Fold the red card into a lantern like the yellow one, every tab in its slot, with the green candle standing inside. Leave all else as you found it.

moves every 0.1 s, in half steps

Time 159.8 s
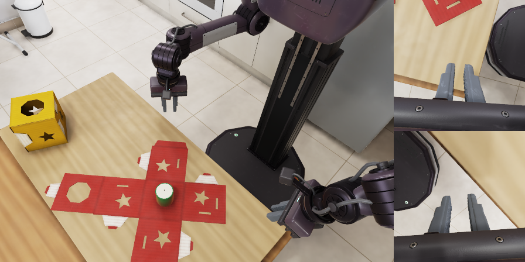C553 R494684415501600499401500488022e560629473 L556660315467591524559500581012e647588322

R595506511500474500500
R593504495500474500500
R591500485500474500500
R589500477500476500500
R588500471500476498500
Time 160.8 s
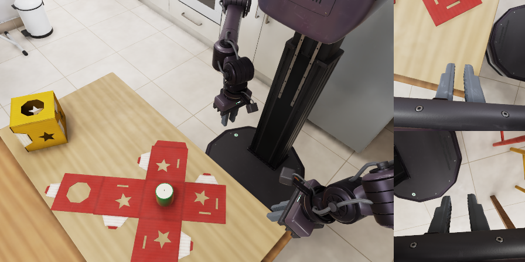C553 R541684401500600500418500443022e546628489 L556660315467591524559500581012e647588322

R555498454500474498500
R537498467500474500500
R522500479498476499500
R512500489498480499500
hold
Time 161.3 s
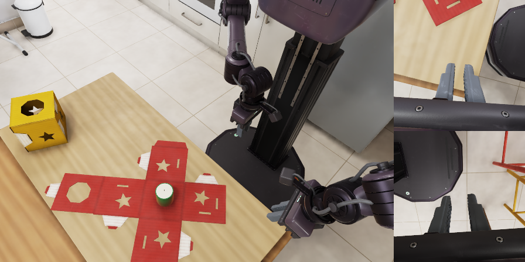C553 R551684392500600499433500426022e545630479 L556660315467591524559500581012e647588322

R500498502500496500500
hold
R500500502
R490486502498504500500
R466452502496514499500e524494513
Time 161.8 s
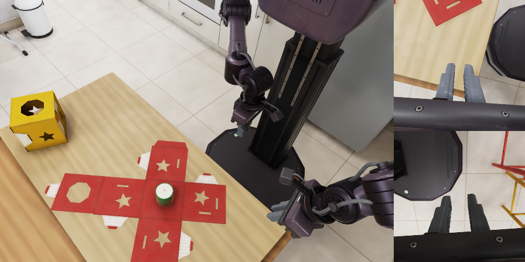C553 R550683392500600499434499425022e545630480 L556660315467591524559500581012e647588322

R440430499492524500500e532494515
R424434491489530498500e533496499
R415452477489534498500e526502478
R410476465488536501500e509506461
R406492458488536501500e495508454
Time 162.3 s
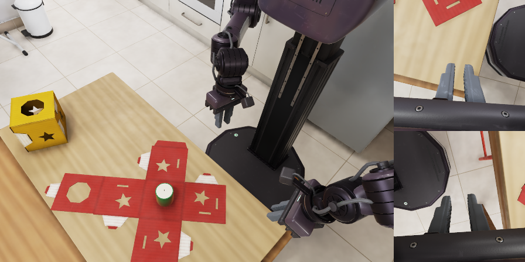C553 R530669387500599489415494447022e553630477 L556660315467591524559500581012e647588322

R404496457487536499500e485508452
R404496457487536499500e479508452
R406496456488536501500e472508449
R406496456488536501500
R405496454486536501500
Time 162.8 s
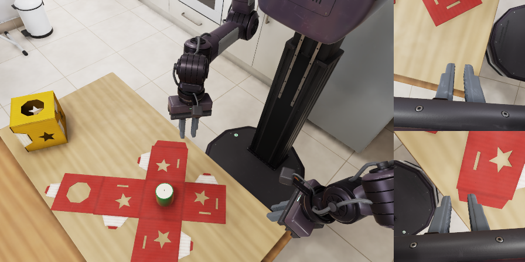C553 R503669375496598479402492480022e548631463 L556660315467591524559500581012e647588322

R405496454486536501500
R406496456487536499500
R406496458487536499500
R406496456488536501500
R404496457488536501500
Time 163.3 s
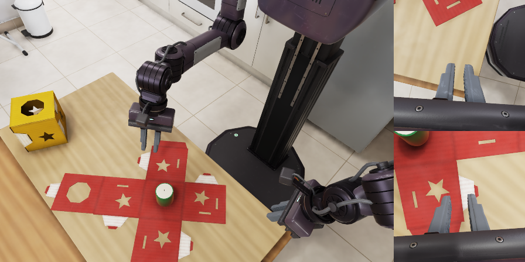C553 R477668362488595471401492515022e535630451 L556660315467591524559500581012e647588322

R404496457486536501500
R406496458486536501500
R406496458487536499500
R406496456487536499500
R408500456488536501500
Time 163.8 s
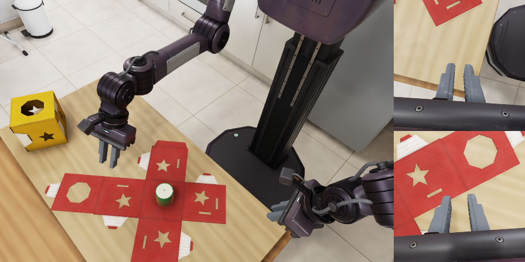C553 R451667349478591466413497548022e520624438 L556660315467591524559500581012e647588322

R414516458488532501500
R433546460492524500500
R457558467494516501500
R482534484
R498508499
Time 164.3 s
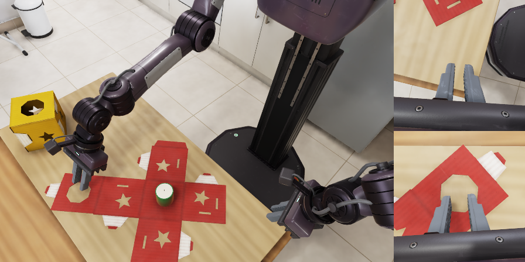C553 R435677339471589465424501565022e510615427 L556660314467591524559500581012e648588322

hold
hold
R501500504
hold
R501500504
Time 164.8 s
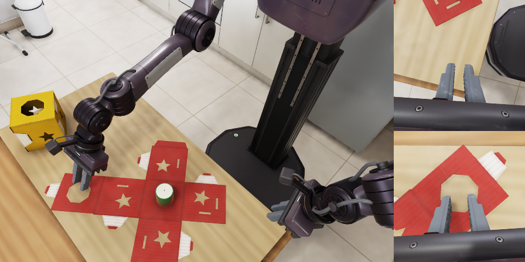C553 R435677339471589465424501565022e510615427 L556660315467591524559500581012e648588322

hold
hold
R495512497
R489526490
R492524492
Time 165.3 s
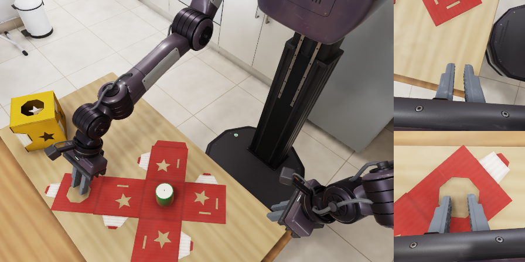C553 R434681338471589465424501564022e508613425 L556660315467591524559500581012e648588322

R500516498
R507506503
R513508505
R525508521
R538508538
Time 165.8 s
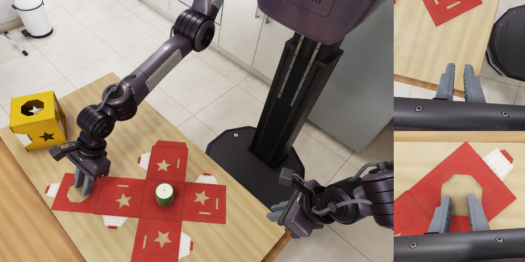C553 R436682339470588464423500564022e509614426 L556660315467591524559500581012e648588322

R537508555
R530508561
R525508564
R523508564
R521508565
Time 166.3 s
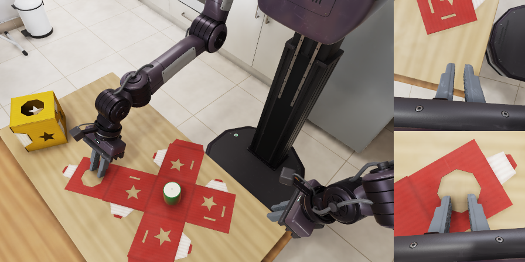C553 R443682353470588463423500564022e520625439 L556660315467591524559500581012e648588322

R521508563
R523508562
R527508562
R530508559
R533508556
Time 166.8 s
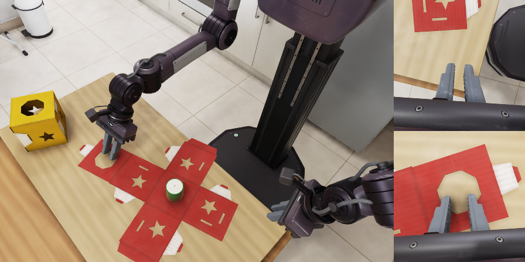C553 R449682367470588463423501564022e529630450 L556660315467591524559500581012e647588322

R535510555
R537508555
R539510555
R541510554
R543510554
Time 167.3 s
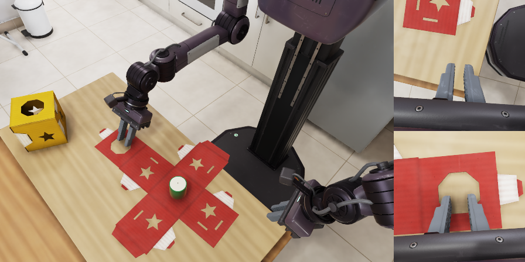C553 R459682379469588463423500564022e540632461 L556660315467591524559500581012e647588322

R542510548
R529508534
hold
R506508509
hold
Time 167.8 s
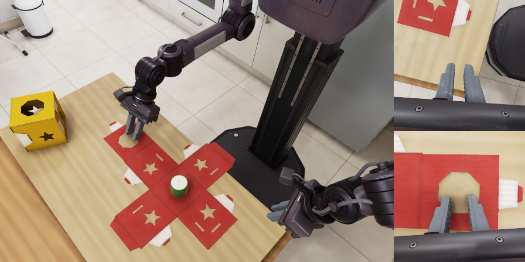C553 R463682384470588464423500564022e545632466 L556660315467591524559500581012e647588322

Re504500491
Re510500483
Re513498478
R504510507503500495500e511498475
R501510504513500487500e482500473
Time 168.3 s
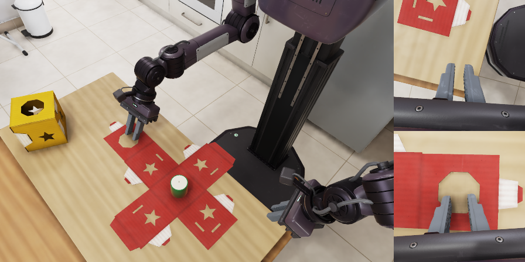C553 R463682384471589465423500564022e548631462 L556660315467591524559500581012e647588322

R499510502524500478500
R496510501529500475500
R494510499529500475500
R491510498527500475500
R491510498526500478500
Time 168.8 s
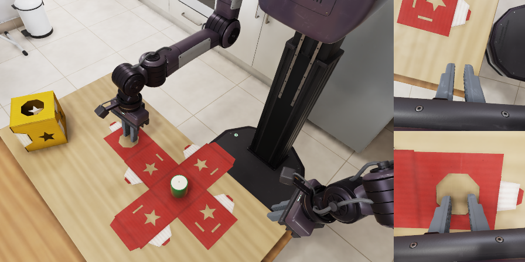C553 R462682383492599490423500564022e532630453 L556660315467591524559500581012e647588322

R492510500519500483500
R494508501513500487500
R503508520506500492500
R510508543501498498500
R524508566500488500500
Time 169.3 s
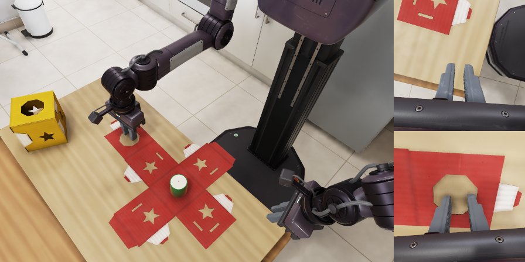C553 R462683387500600499422500563022e526629450 L556661314467591524559500581012e647588322

R535508580500478500500
R544508582501472498500
R547508579501470498500
R554508572501468498500
R557508567503468497500
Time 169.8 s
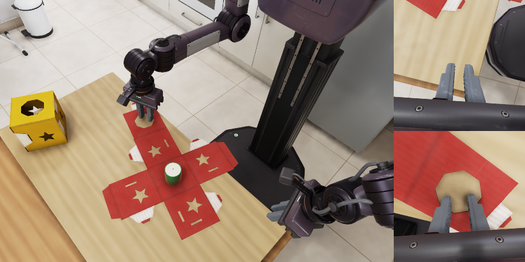C553 R473683405499600498408500538022e542632464 L556660315467591524559500581012e647588322

R563508559503470497500
R570508554503470497500
R579510541503468497500
R584510528503468497500
R588512519503468497500
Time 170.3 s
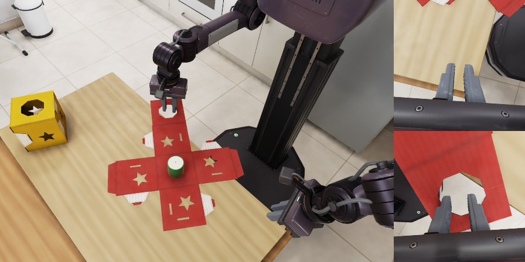C553 R493684414500600499401500510022e556629477 L556660315467591524559500581012e647588322

R580506508501468498500
R577504503500468498500
R575502497500468498500
R574500493500470500500
R573500489500470500500
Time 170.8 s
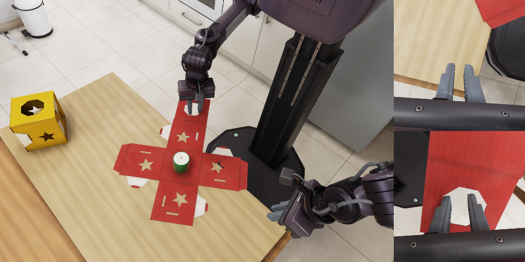C553 R514685413500600500402500480022e558624491 L556660315467591524559500581012e647588322

R573500485500470498500
R571498479498468499500
R570498474498468500500
R569500472500470500500
R565500469500470498500
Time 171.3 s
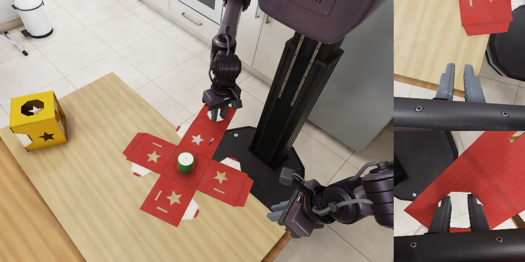C553 R533685406500600500412500452022e547624496 L556660315467591524559500581012e647588322

R562498465500468498500
R560498459500468500500
R560500457500470500500
R549500462500470498500
R534498470498470499500
